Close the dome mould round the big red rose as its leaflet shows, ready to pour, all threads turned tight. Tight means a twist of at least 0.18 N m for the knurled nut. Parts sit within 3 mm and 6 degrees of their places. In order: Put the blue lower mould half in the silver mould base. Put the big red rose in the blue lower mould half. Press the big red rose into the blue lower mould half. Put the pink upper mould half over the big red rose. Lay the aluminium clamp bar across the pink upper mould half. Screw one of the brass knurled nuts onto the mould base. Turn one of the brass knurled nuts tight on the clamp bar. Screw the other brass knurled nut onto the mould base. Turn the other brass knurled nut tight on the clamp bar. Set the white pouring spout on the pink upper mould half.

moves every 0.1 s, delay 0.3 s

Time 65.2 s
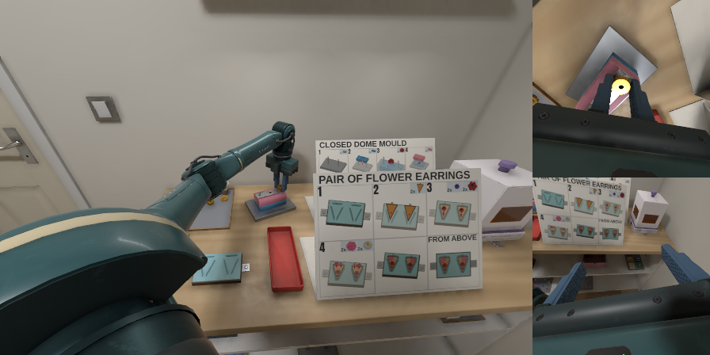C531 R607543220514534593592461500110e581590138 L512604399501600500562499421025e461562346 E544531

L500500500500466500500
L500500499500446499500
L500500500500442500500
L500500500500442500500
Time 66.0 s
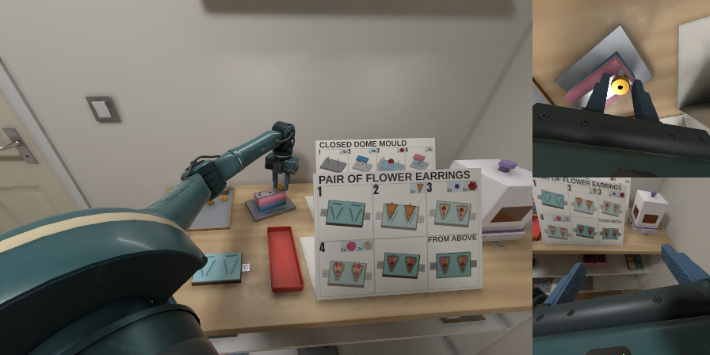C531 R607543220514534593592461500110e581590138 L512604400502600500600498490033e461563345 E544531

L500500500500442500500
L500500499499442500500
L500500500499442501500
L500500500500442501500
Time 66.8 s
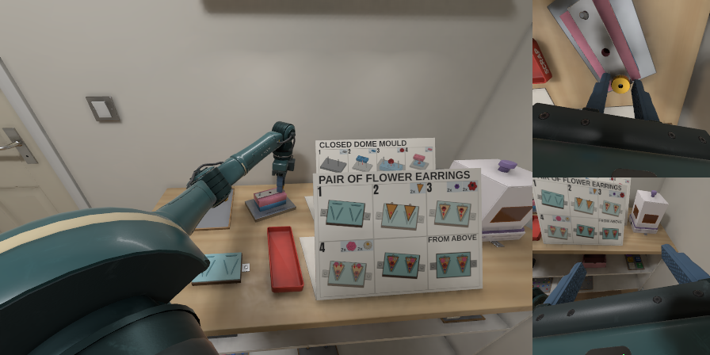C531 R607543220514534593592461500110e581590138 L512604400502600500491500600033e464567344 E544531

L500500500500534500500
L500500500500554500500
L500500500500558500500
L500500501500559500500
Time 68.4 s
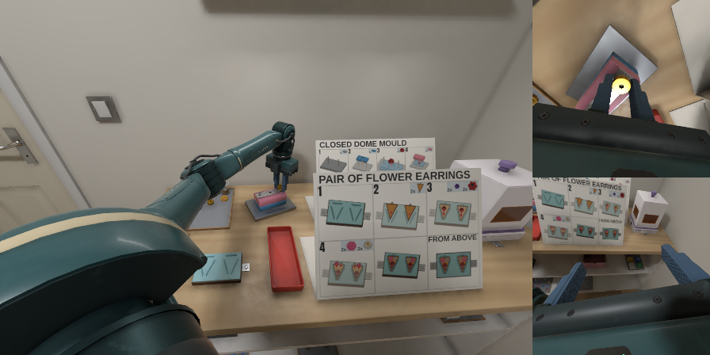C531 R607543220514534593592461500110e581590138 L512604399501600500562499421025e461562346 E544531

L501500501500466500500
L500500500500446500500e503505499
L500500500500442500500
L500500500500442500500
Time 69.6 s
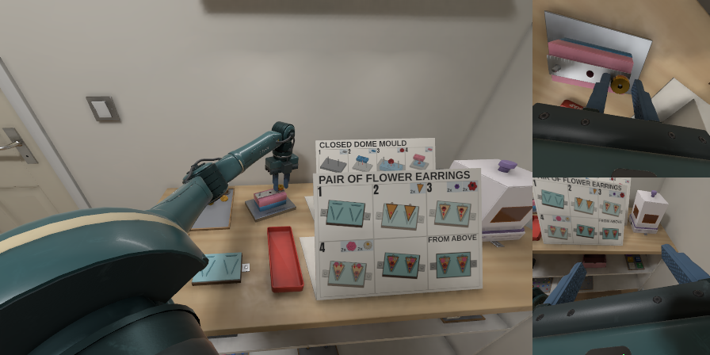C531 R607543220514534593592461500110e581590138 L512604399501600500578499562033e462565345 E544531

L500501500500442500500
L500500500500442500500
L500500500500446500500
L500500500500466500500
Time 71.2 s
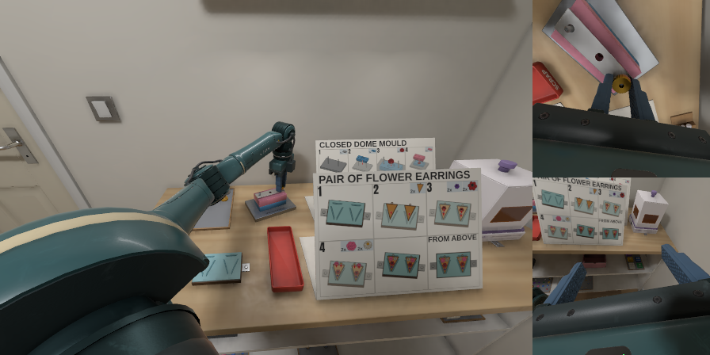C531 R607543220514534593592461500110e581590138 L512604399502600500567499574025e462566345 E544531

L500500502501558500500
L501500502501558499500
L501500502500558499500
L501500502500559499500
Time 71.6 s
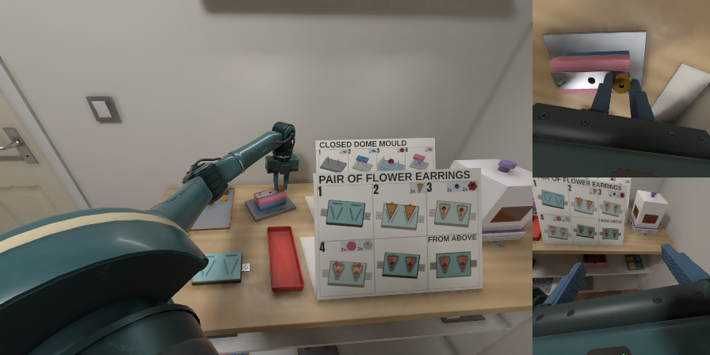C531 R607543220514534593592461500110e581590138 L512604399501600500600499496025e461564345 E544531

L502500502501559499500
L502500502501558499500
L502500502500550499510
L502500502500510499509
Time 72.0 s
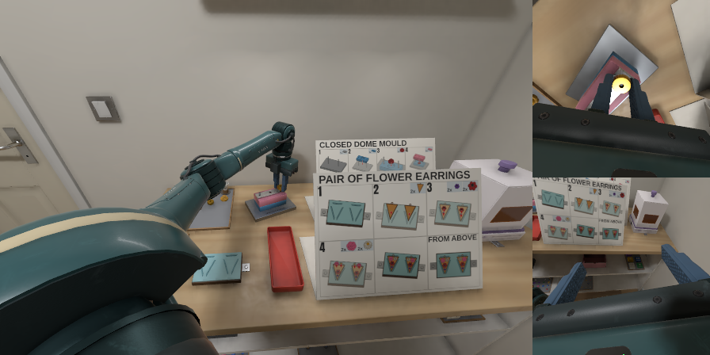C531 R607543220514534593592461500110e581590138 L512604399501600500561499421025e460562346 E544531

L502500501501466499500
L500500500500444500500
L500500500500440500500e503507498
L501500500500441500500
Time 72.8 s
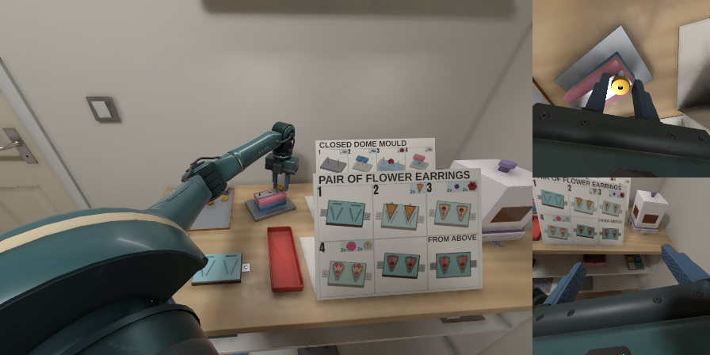C531 R607543220514534593592461500110e581590138 L512604400502600500598498481034e461564345 E544531

L500500500500441500500
L500500500500441500500
L500500500499441500500
L500500500499440500500
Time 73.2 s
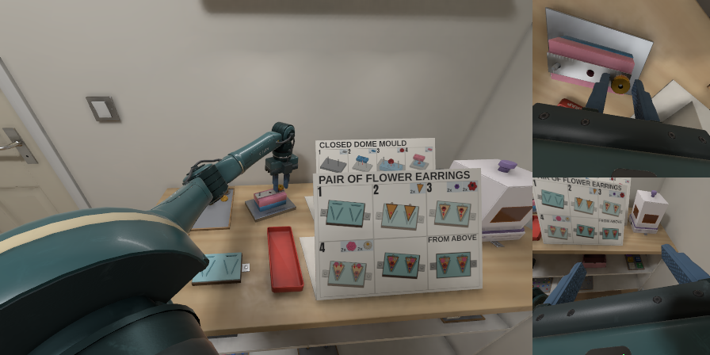C531 R607543220514534593592461500110e581590138 L512604399502600501576498565034e462565345 E544531

L500500500500440500500
L500500500500441501500e506508497
L500500500500449500485
L500501499500489500500
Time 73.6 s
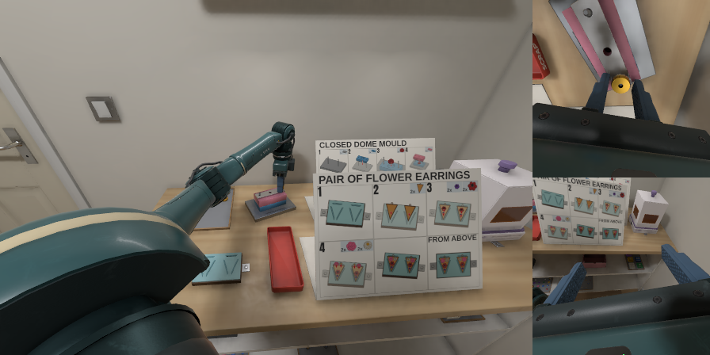C531 R607543220514534593592461500110e581590138 L512604399502600500496500600034e463567344 E544531

L500500500500533500500
L500500500500554500500
L500499500500558500500
L500499501500558500500
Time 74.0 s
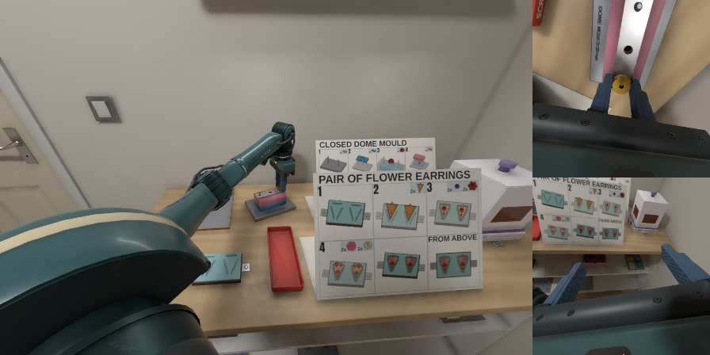C531 R607543220514534593592461500110e581590138 L512604399502600500478500598025e464568344 E544531

L500499501500558500490
L500499501500558500500
L500499501500558500500
L500499502501558500500
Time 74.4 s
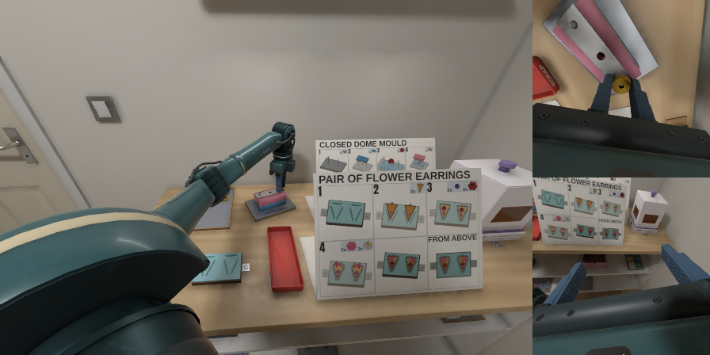C531 R607543220514534593592461500110e581590138 L512604399501600500561499580025e462566345 E544531

L500499502501558499500
L501499502500558499500
L501499501500558500500
L501499501501558500500
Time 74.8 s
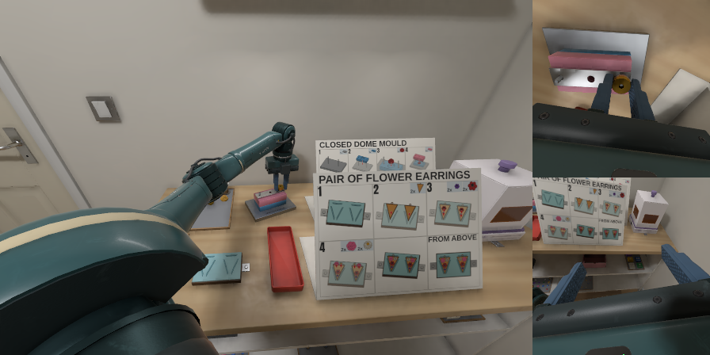C531 R607543220514534593592461500110e581590138 L512604399501600500600499505025e461564345 E544531

L501499501501558499500
L501499501500558499500e499500499
L501499501500550500510
L501499501500510500508
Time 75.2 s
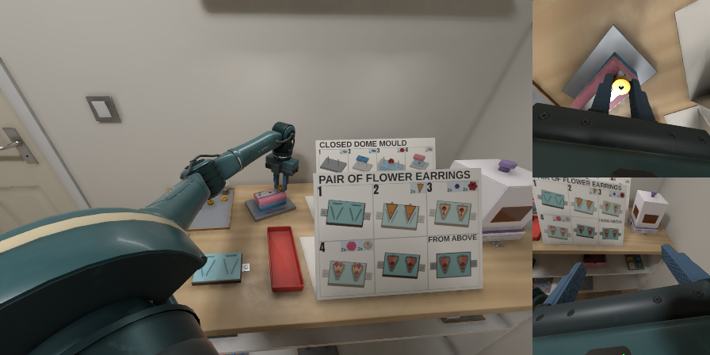C531 R607543220514534593592461500110e581590138 L512605399501600500568499427025e460562346 E544531

L500499501500466499500
L500501500500446499500
L500501500500442500500
L500500499500442501500
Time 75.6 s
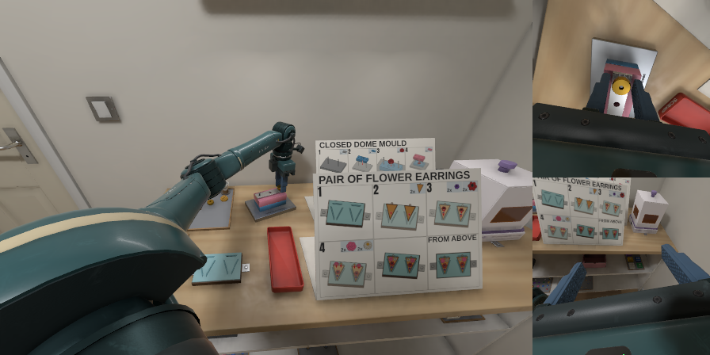C531 R607543220514534593592461500110e580591138 L512604400502600500555499416033e460562345 E544531

L500500499500442500500
L500500500500442500500
L500500500500442500500
L500500500500442500500
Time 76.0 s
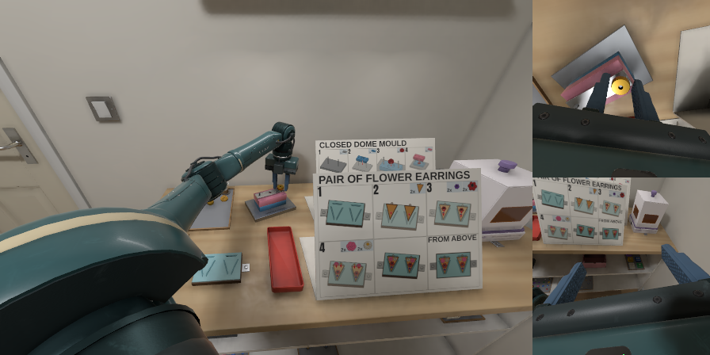C531 R607543220514534593592461500110e581590138 L512604399502600500599499488033e461564345 E544531

L500500500500442500500
L500500500500442500500
L500500500500442500500
L500500500500443500500e505508498
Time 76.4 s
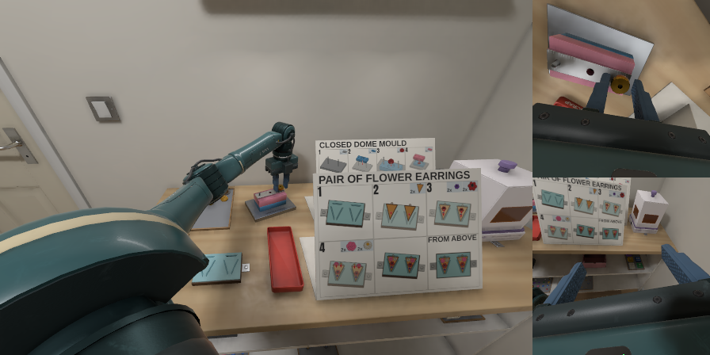C531 R607543220514534593592461500110e581590138 L512604399502600500573499568033e462565345 E544531

L500501499499443500500
L500501499499442500500
L500500500500446500484
L500500500500466500500
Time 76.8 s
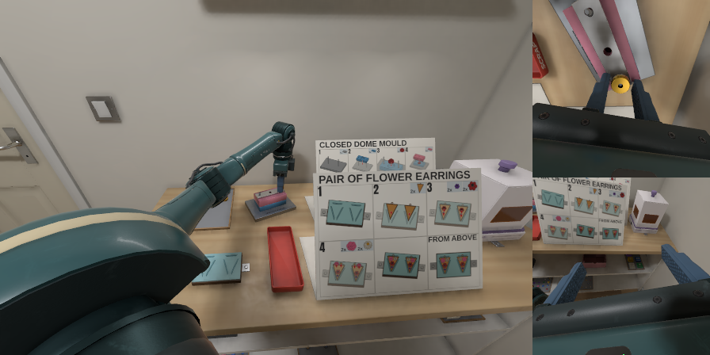C531 R607543220514534593592461500110e581590138 L512604399502600500496500600033e464568344 E544531

hold
hold
L500500500500500500500
hold
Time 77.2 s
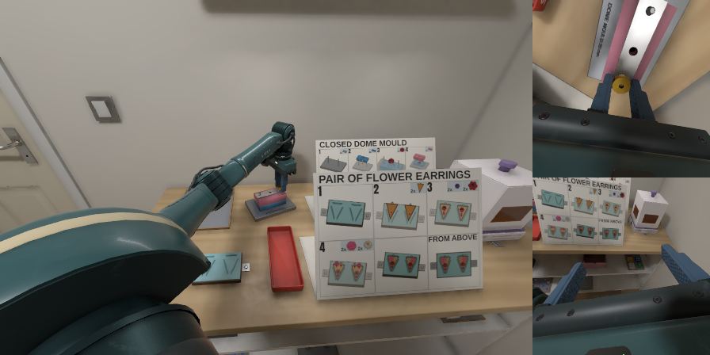C531 R607543220514534593592461500110e581590138 L512604399502600500446501584025e464569344 E544531

hold
L500500500500522500500
L500500500500544500500
L500500500500552500500
L500500500500553500500
L500500501500553500500
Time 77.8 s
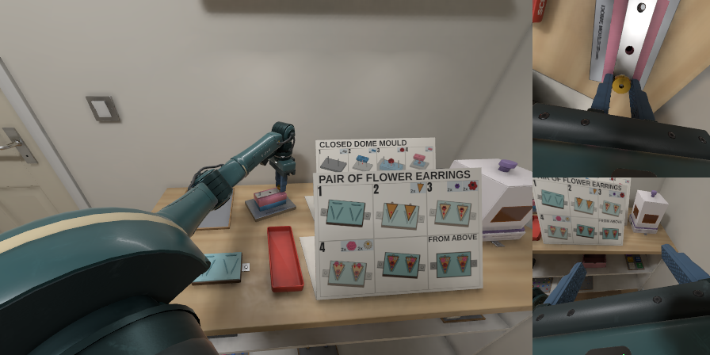C531 R607543220514534593592461500110e581590138 L512604399502600500476500597025e464568344 E544531

L500500501500552500500
L500500501500552500500
L500500501501553500500
L500500501501553500500
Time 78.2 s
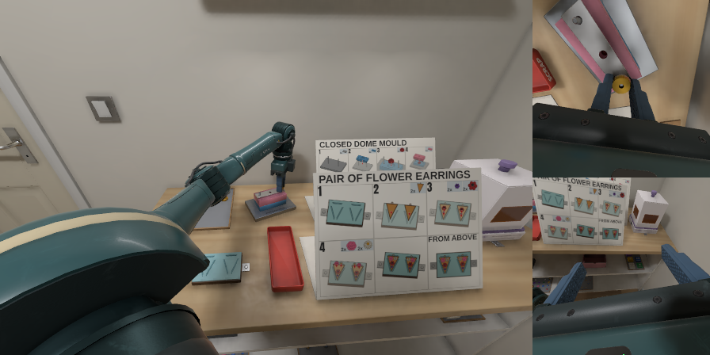C531 R607543220514534593592461500110e581590138 L512604399501600500552500586025e462566345 E544531

L500500502500552500500
L501500502500552500500
L501500502500553499500
L501500501500553499500
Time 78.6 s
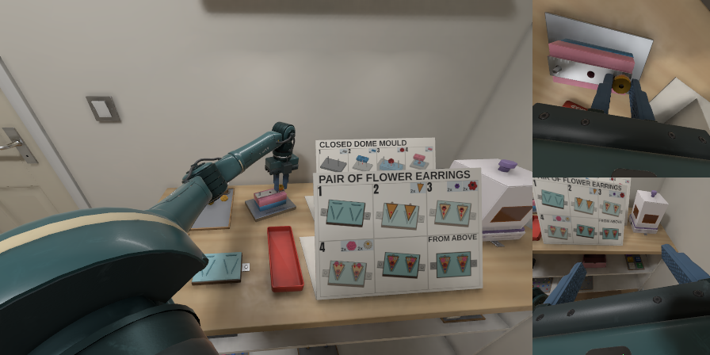C531 R607543220514534593592461500110e581590138 L512604399501600500599499514025e461564345 E544531

L501500501501553499500
L501500501501553499500e499500500
L501500501500552500500
L501500501500552500500
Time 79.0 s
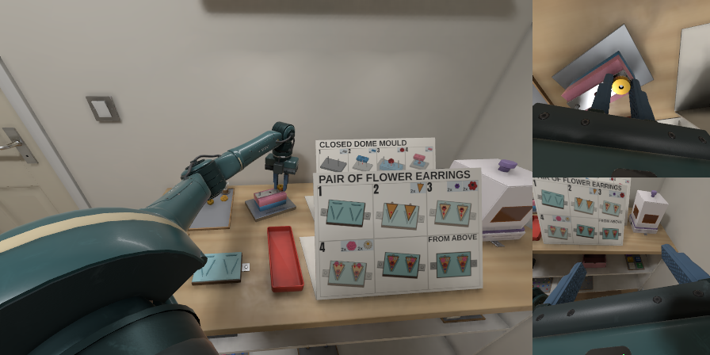C531 R607543220514534593592461500110e581590138 L512604399501600500585499447025e460562346 E544531

L501500501500549499500
L500499501500531499500
L500499501501512499500
L500499501501502500500
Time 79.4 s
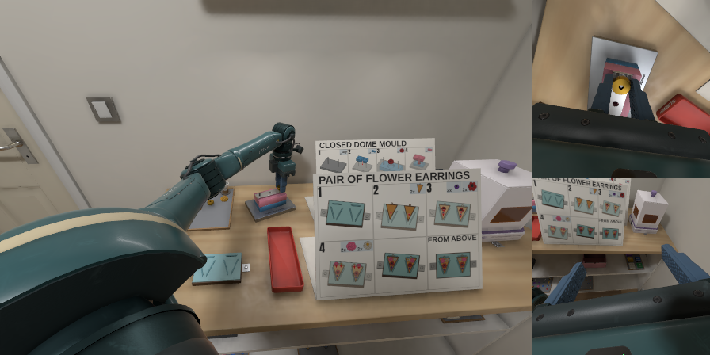C531 R607543220514534593592461500110e580591138 L512605399501600500525499403025e460562346 E544531

hold
L500499501500496500510
L500499501500478500508
L501500500500458500500
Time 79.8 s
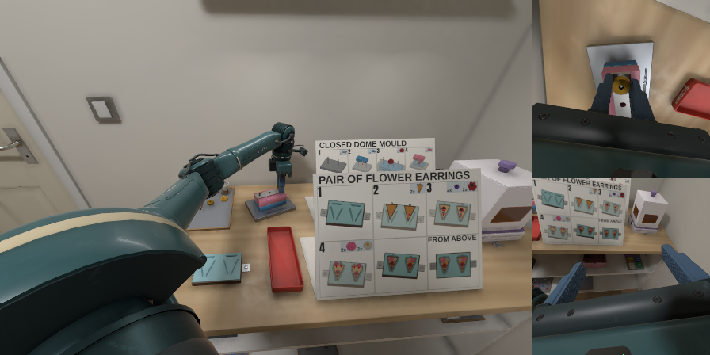C531 R607543220514534593592461500110e581591138 L512605399502600500514500401025e460561346 E544531

L500501500500449500500
L500500500500448500500
L500500500500448500500
L500500500500448500500
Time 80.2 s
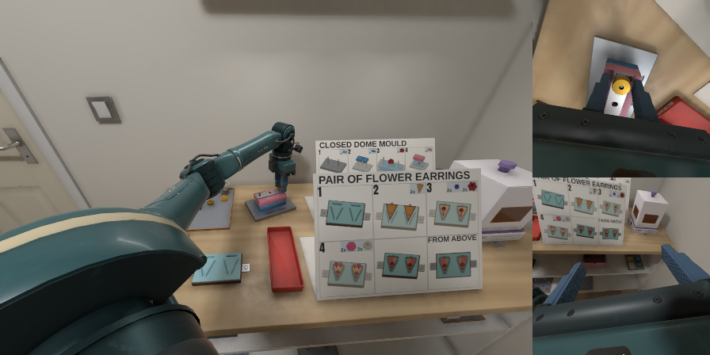C531 R607543220514534593592461500110e580591138 L512605400502600500562499421033e460562345 E544531

L500501499500448500500
L500500499500451500484
L500500500500470500500
L500500500499489500500
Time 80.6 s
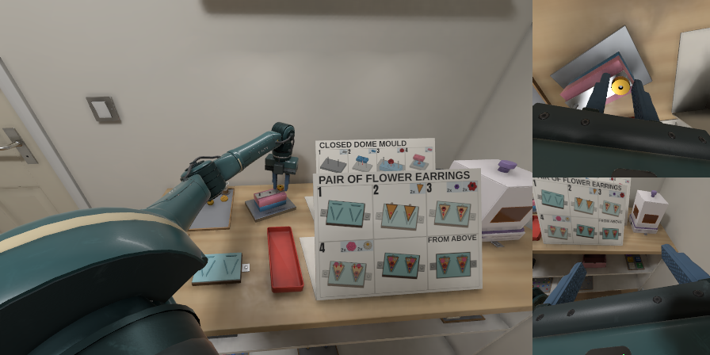C531 R607543220514534593592461500110e581591138 L512605399502600501599498488033e461563345 E544531

hold
hold
hold
L501500500500505500500
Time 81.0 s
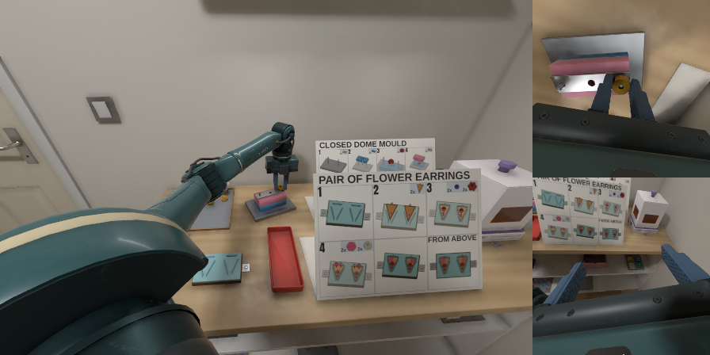C531 R607543220514534593592461500110e581591138 L512605399502600500599498515025e461564345 E544531

L501500500500511500490
L501500500500519500500
L501500500500525500500
L501500500500528500500
L501500500500528500500e501501500
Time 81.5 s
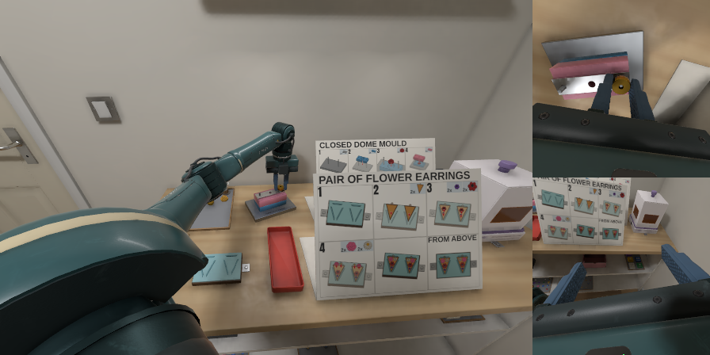C531 R607543220514534593592461500110e581591138 L512605399502600500600498504025e461563345 E544531

L501500500500528500500
L501500500501528500500
L501500500501529500500
L500500500500527500500
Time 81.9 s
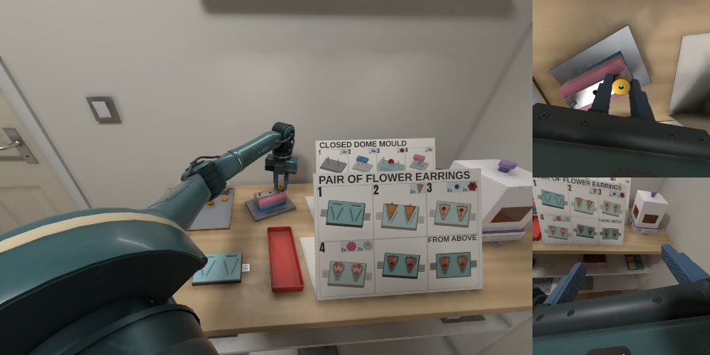C531 R607543220514534593592461500110e581590138 L512604399502600500594498465025e461563345 E544531

L500500500499517500500
hold
hold
hold
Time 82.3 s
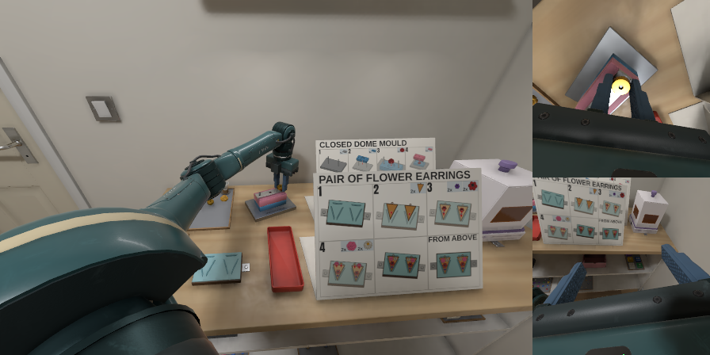C531 R607543220514534593592461500110e581590138 L512604399501600500573499431025e461562345 E544531

hold
hold
L499500500
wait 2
L499500500500512500500
L499500500500524500500
L499500500500529500500
L500500501500528500500
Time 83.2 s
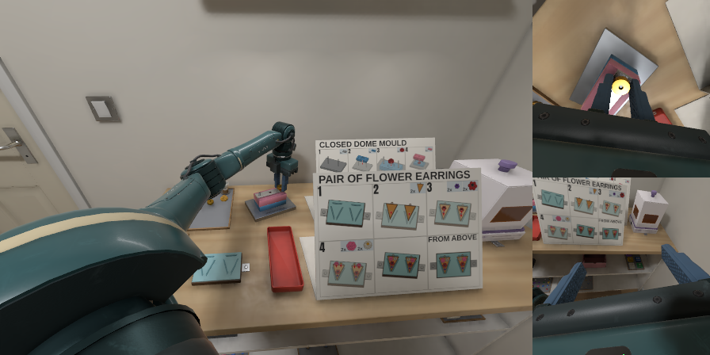C531 R607543220514534593592461500110e581590138 L512604399501600500570499428025e460562345 E544531

L500500501500517500500
L500500501501506500500
hold
hold
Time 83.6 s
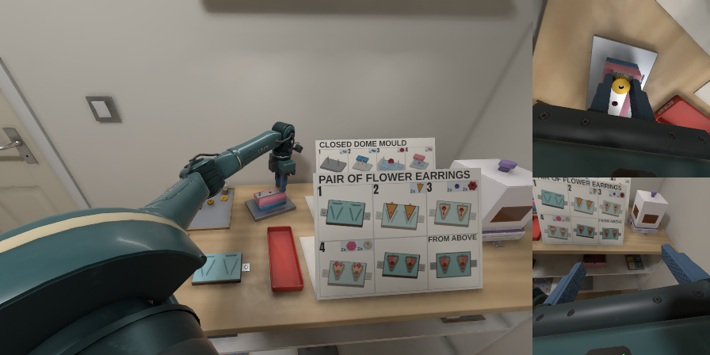C531 R607543220514534593592461500110e581590138 L512604399501600500537499407026e460561346 E544531

L499500500500481500510
L499500500500462500508
L500500500500455500500
L501500500500455500500
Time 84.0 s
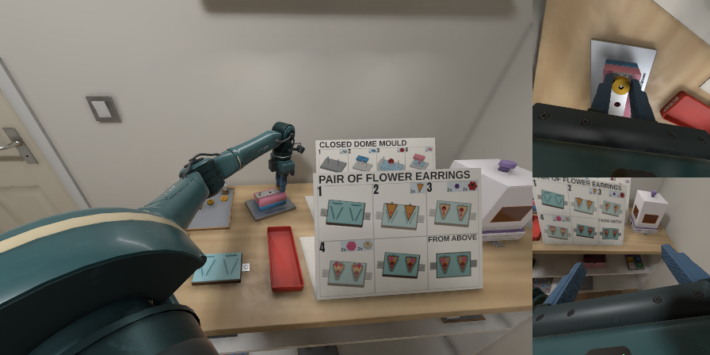C531 R607543220514534593592461500110e581590138 L512604399502600500538500407025e460561346 E544531

L500500500500455500500
L500500500500455500500
L500501500500455500500
L500501500500458500483
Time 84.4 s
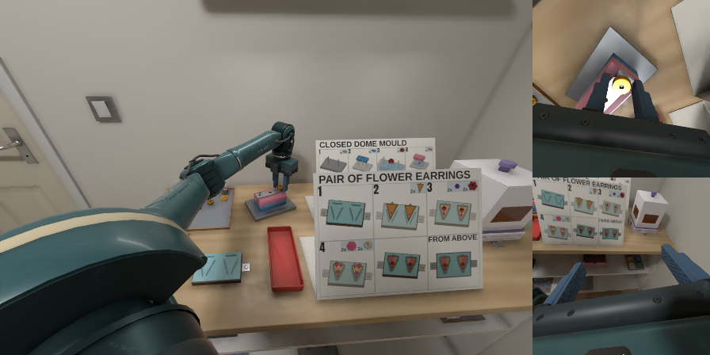C531 R607543220514534593592461500110e581590138 L512604399502600500587499451033e460562345 E544531

L500500500500474500500e503505499
L501500500500491500500
hold
hold
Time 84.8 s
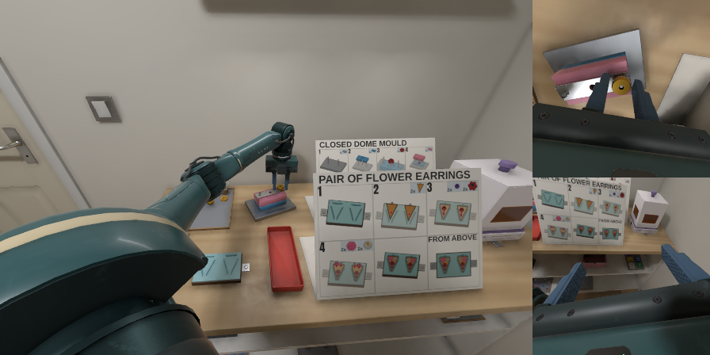C531 R607543220514534593592461500110e581590138 L512604400502600500599498512026e461564345 E544531

hold
L500500499
L500500499500502500500
L500500499500509500500
L500500500500518500500
L500500500500522500500
L500500500500521500500
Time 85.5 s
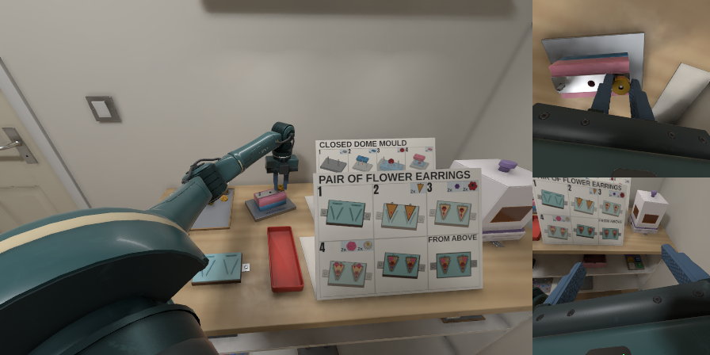C531 R607543220514534593592461500110e581590138 L512605399502600500599498513025e461564345 E544531

L500500500500514500500
hold
hold
L500500500500507500500
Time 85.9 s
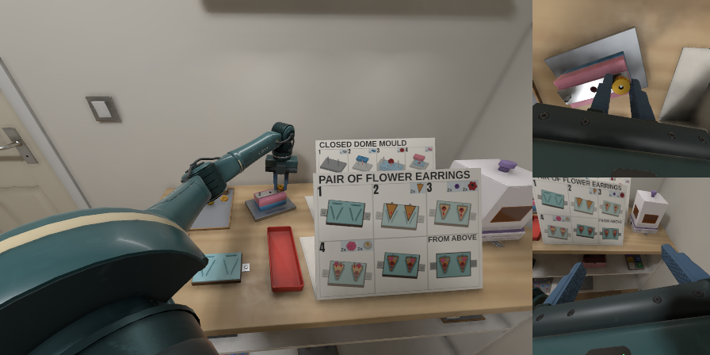C531 R607543220514534593592461500110e581590138 L512605399502600500599498484025e461564345 E544531

L500500500500514500500
L500500500500516500500
L500500500500515500500
L500500500500510500500
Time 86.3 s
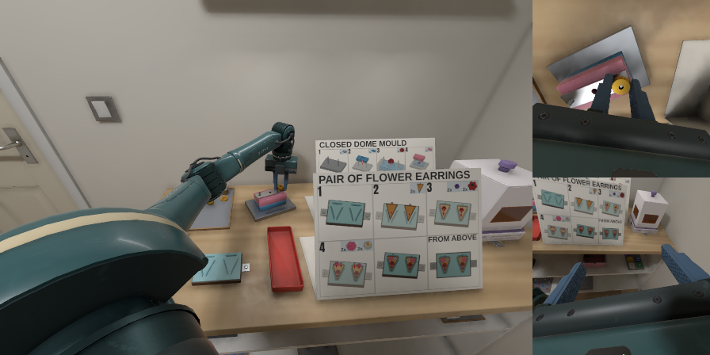C531 R607543220514534593592461500110e581590138 L512605399502600500596498472025e461563345 E544531

hold
hold
L500500500500507500500
L500500500500513500500
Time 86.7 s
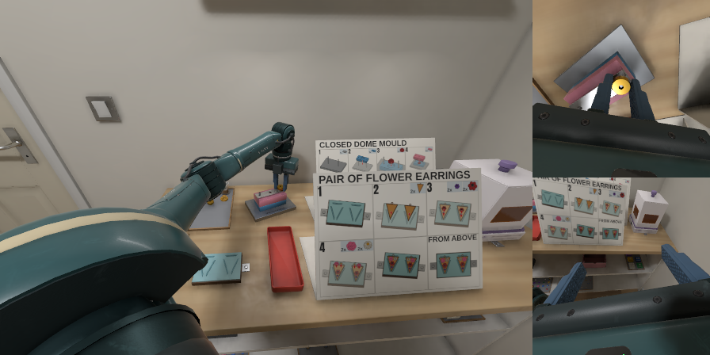C531 R607543220514534593592461500110e581590138 L512605399502600500591499458025e460563345 E544531

L500499500500516500500
L500500500500516500500
L500500500500510500500
L499500500500504500500
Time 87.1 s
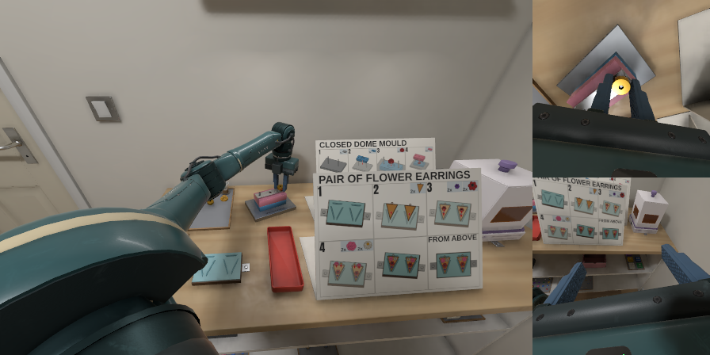C531 R607543220514534593592461500110e581590138 L512605399502600500585499448025e460563345 E544531

hold
hold
L500500500500506500500
L500500500500512500500
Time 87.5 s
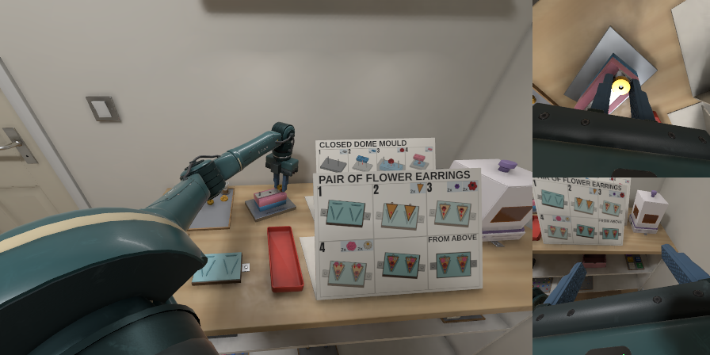C531 R607543220514534593592461500110e581590138 L512605399502600500578499438025e460562345 E544531

L500500500500515500500
L499500500500515500500
L499500500500515500500
L500500501500514500500
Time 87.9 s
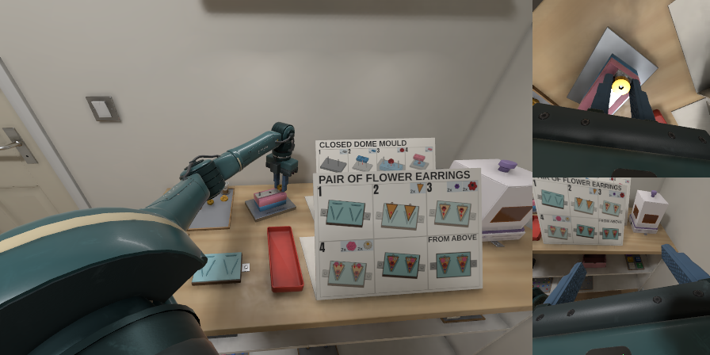C531 R607543220514534593592461500110e581590138 L512605399502600500571499429025e460562345 E544531

L500500501500509500500
hold
hold
L499500500500500500512
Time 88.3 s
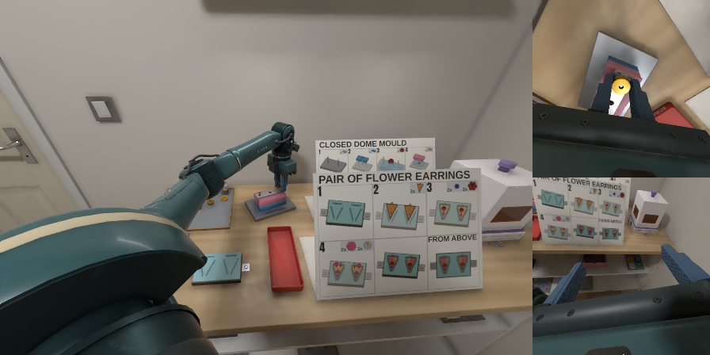C531 R607543220514534593592461500110e581590138 L512605399502600500555499416025e460562346 E544531

hold
hold
L501500500
L501497500
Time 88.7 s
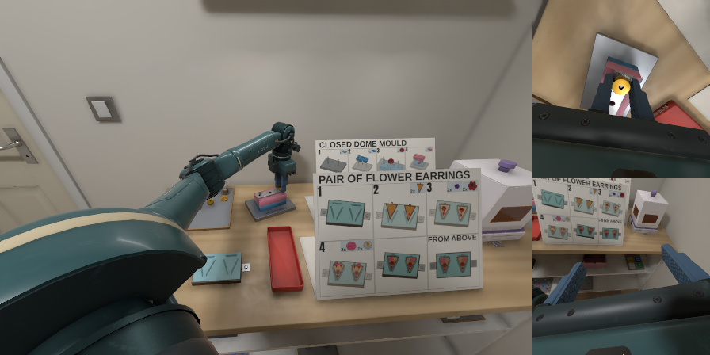C531 R607543220514534593592461500110e581590138 L512605399502600500554499416029e460562345 E544531

L500485500
L495474500500499500500
L479477499500496500500
L462488499500493500503
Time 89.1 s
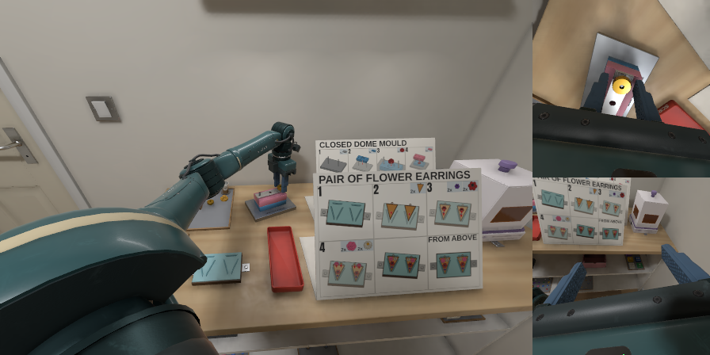C531 R607543220514534593592461500110e581590138 L512603399502600500554499416037e460561346 E544531

L453500499500491500500
L452508498500491500500
L453512498500491500500
L453514498500491500500
